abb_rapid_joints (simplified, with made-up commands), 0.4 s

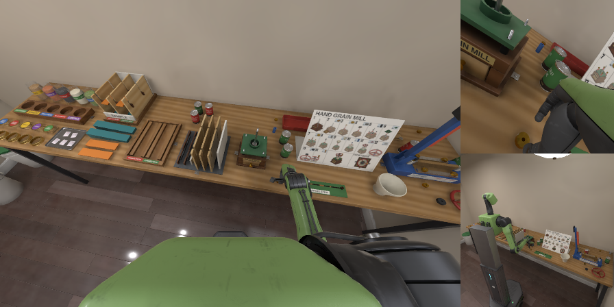R joints -9 14 100 -56 24, 439 -265 57, 0 0 -100, 95 -30 0, 23, tips 15 20 124, 15 73 125, 6 43 74, -10 40 66. Torso joints 922. Base. Head 0 58. Camera 119 0 803, 53 0 -85, 0 -100 0
MoveAbsJ [-8.6,14.3,99.9,-56.3,24.1], v10, fine, tool0;
g_MoveTo 23.0;
Set_thumb [15.2,20.1,124.2];
Set_index [15.1,72.8,125.4];
Set_middle [6.3,43.4,74.5];
Set_ring [-9.9,40.5,66.3];
Set_torso [922.0];
Set_base [0.0,0.0,0.0];
Set_head [0.0,57.9];

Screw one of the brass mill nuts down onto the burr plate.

MoveAbsJ [-7.6,12.9,90.9,-48.0,21.9], v150, fine, tool0;
g_MoveTo 23.1;
Set_thumb [15.2,20.6,123.8];
Set_index [15.2,73.0,125.3];
Set_middle [6.2,43.5,73.8];
Set_ring [-9.9,40.5,66.5];
